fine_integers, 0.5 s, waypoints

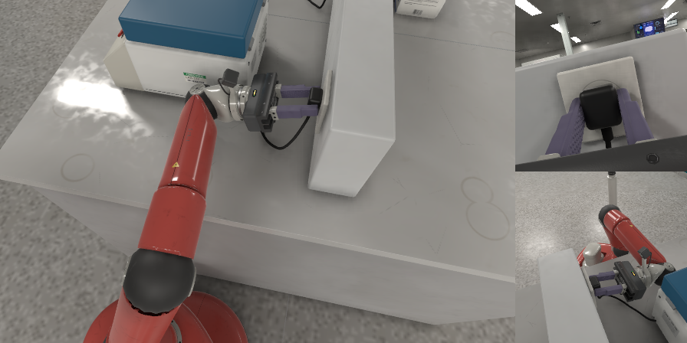R 179 -536 1000, -68 -68 27, -71 71 0, 35. Camera -84 -227 1436, 39 -28 -87, -55 -83 2
17933,-53575,99985,5062,-12238,6732,3504

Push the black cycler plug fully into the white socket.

18484,-53175,99851,5100,-12420,6672,5017
